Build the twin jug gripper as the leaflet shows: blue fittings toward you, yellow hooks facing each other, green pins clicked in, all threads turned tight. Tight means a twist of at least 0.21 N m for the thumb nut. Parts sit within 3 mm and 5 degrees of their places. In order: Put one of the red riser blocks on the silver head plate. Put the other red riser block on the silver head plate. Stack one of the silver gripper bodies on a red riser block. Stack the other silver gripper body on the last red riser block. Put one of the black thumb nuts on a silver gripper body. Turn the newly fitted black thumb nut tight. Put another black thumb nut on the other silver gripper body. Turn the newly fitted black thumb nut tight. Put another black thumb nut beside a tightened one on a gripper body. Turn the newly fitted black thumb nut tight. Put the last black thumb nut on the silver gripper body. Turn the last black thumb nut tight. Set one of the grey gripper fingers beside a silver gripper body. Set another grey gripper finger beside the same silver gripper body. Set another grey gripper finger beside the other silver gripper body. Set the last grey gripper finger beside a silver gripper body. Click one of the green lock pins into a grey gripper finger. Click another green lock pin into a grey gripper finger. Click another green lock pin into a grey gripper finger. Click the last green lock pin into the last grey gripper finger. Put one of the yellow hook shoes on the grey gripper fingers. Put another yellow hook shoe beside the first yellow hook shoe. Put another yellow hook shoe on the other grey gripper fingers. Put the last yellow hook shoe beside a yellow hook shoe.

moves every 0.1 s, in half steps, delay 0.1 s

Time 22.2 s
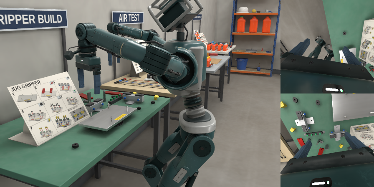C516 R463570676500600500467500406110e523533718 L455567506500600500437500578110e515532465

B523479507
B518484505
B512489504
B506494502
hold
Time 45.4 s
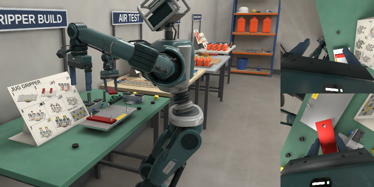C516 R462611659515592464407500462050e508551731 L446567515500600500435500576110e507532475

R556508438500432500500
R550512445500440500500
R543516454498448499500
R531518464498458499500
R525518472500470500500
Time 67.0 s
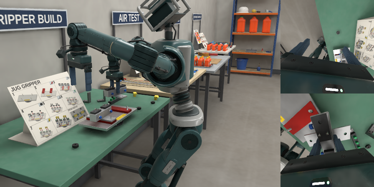C516 R466613660501600500424501565040e502544727 L446567515500600500435500576110e507532475

R507504437500464500500e448492461
R508504453500474500500e460496464
R506504470500484500500e475500479
R504504482497492501500e488500487
R504502493497496501500
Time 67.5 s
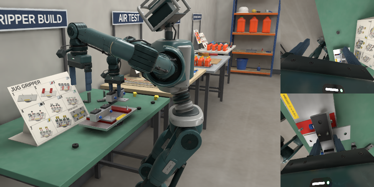C516 R467615646502600501410501543040e488543717 L446567515500600500435500576110e507532475

R501496498500498500500
hold
hold
hold
R504496488
R508498475
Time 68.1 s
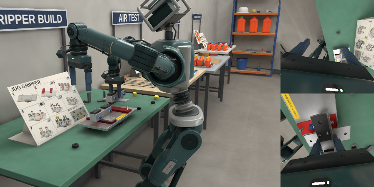C516 R467615646502600500409501542040e487543716 L446567515500600500435500576110e507532475

R513498462501500503500
R516498454
R515500456
R511502465
R505504480502500501500
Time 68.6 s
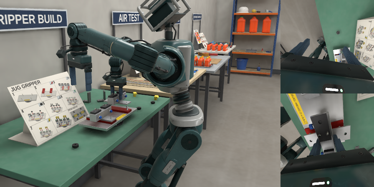C516 R470616636500600501409500542040e480543709 L446567515500600500435500576110e507532475

R504506493
R501506498
R500506500
R500508500
R500512500
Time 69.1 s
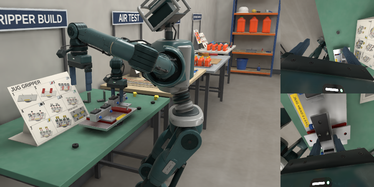C516 R471618634499600502409498542040e478544705 L447567515500600500435500576110e507532475

hold
hold
R500500500
R500484500
R498460504
R496444509
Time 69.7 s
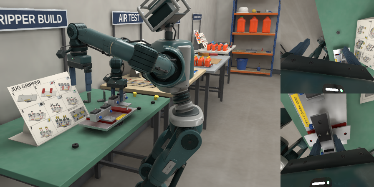C516 R471617634500600501409499542040e478544706 L446568515500600500435500576110e507532475

R487466522
R476498535498500499500
R475516537e522506527
R482516527
R490510515
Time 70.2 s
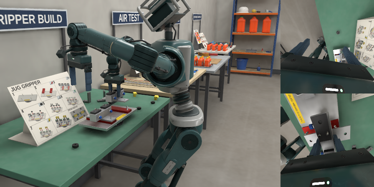C516 R466614641501600501409500542040e483542712 L446567515500600500435500576110e507532475

R496506507
R498500504
hold
hold
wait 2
R509498487
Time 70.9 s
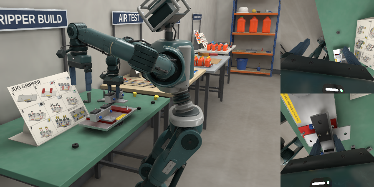C516 R465615642500600501409500542040e484543713 L446567515500600500435500576110e507532476

R519498471
R524500461
R523500462
R520504474
R513506484
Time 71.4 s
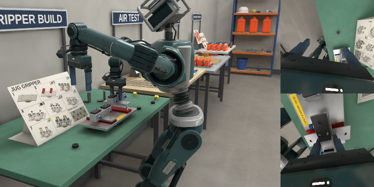C516 R469616635500600501409500542040e480544708 L446567515500600500435500576110e507532476

R505508494
R501508498502500501500
R500508500
R500508500501500498500
R500502500
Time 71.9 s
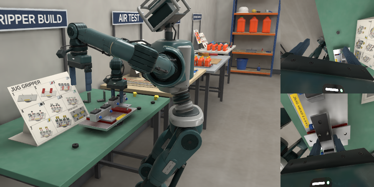C516 R471620633500600501409499542040e478545705 L446567515500600500435500576110e507532476

hold
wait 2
R500504500
R500514500
R500516500
R500510500
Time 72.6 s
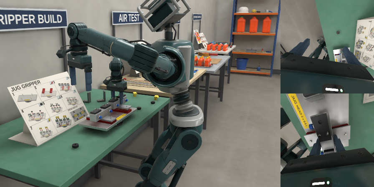C516 R471621633500600501409500542040e477547705 L446567515500600500435500576110e507532476

R500506500
R501504498
hold
hold
R500506500499500497512
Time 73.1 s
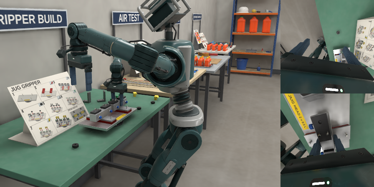C516 R471624633499600502409498542040e477548704 L447567515500600500435500576110e507532476

hold
hold
hold
hold
hold
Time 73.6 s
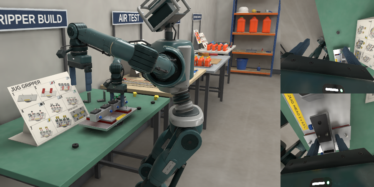C516 R471625633500600501409499542052e477549704 L446567515500600500435500576110e507532476

R500484500
R500462500
R500434500e508458506
R502414501500498500496e513446506
R501400503
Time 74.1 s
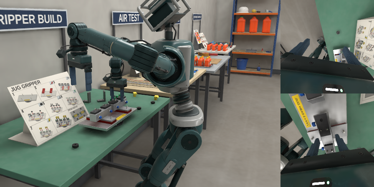C516 R471615633500600501409500542052e478544705 L446567515500600500435500576110e507532475

R499402511
R492438547
R484482586
R480512606
R482522607500500500500e580524572
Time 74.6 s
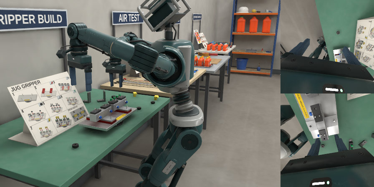C516 R469598643500600501409499541048e488536715 L446567515500600500435500576110e507532475

R481526605
R481526605
R481530605500500500500
R481530605
R481532605
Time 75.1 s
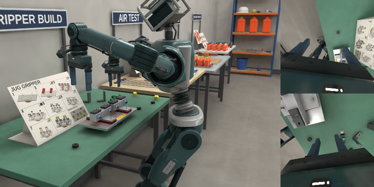C516 R464606674500600500409500541048e509544731 L446567515500600500435500576110e507532475

R479532604
R480534602499500502500
R480536602
R480538602
R481540600
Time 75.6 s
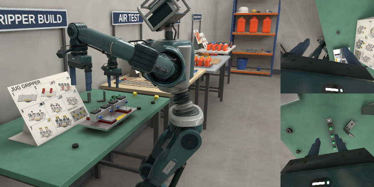C516 R460614699500600500409500541048e525550736 L447567515500600500435500576110e507532475

R482542598
R482544594e504502500
R483544583501502503500e496500500
R486544569
R490540551
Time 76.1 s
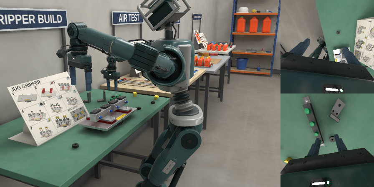C516 R455626725500600500409500541048e527552737 L446567515500600500435500576110e507531475

R493534537
R496526521
R498518508500500500500
R499510502
hold
